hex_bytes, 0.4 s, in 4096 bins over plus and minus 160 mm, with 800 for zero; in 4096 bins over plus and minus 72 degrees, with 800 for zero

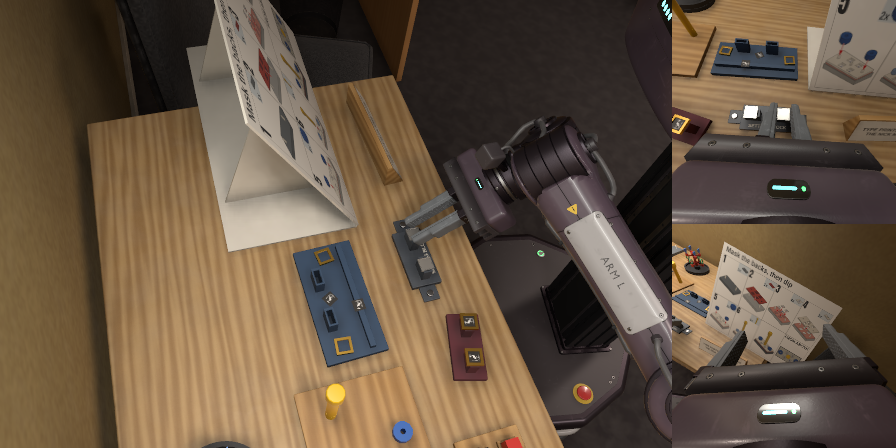R 89 438 792, -76 41 -50, -64 -36 67, 110. L 164 701 432, -74 63 -21, -27 0 96, 18. Base. Camera 1607, 6 85 53, 100 -7 0

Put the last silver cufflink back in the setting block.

8008008008008008000007F9801801800800800B2C800800800
